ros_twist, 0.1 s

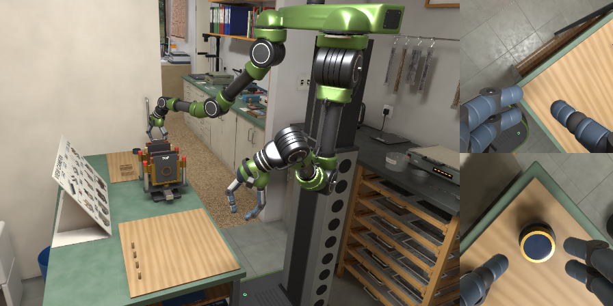R 463 -764 947, -2 1 -100, -77 64 2, 51, tips 0 -35 145, 12 33 146, -12 34 146. L 432 327 1114, 26 1 -97, 74 -64 19, 25, tips 0 22 145, 12 -21 147, -12 -21 147. Base. Camera 780 1023 1605, -37 -85 -38, -92 38 4

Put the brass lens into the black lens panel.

right_twist: {linear: {x: 0.000, y: 0.000, z: 0.000}, angular: {x: 0.00, y: 0.00, z: 0.00}}
right_gripper: {position: 0.051}
right_thumb: {thumb_x: 0.000, thumb_y: 0.000, thumb_z: 0.000}
right_index: {index_x: 0.000, index_y: 0.000, index_z: 0.000}
right_middle: {middle_x: 0.000, middle_y: 0.000, middle_z: 0.000}
left_twist: {linear: {x: 0.000, y: 0.000, z: 0.000}, angular: {x: 0.00, y: 0.00, z: 0.00}}
left_gripper: {position: 0.025}
left_thumb: {thumb_x: 0.000, thumb_y: 0.000, thumb_z: 0.000}
left_index: {index_x: 0.000, index_y: 0.000, index_z: 0.000}
left_middle: {middle_x: 0.000, middle_y: 0.000, middle_z: 0.000}
cmd_vel: {linear: {x: 0.000, y: 0.000}, angular: {z: 0.00}}
